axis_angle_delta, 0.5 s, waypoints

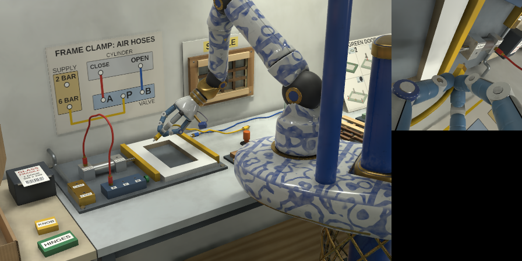R 548 -35 921, 56 52 -65, 41 51 76, 1, tips 0 -11 146, 4 2 145, -8 6 146. Base. Camera -359 1292 1587, 47 -80 -38, -87 -50 -2

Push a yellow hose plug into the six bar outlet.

position: -1.4 8.4 0.5; rotation: -0.67 -0.44 0.60 17.2; gripper: 0.0; thumb: 0.0 0.5 -0.3; index: -0.5 -0.2 -0.3; middle: 0.8 -0.6 -0.5
base: 0.0 0.0 0.0
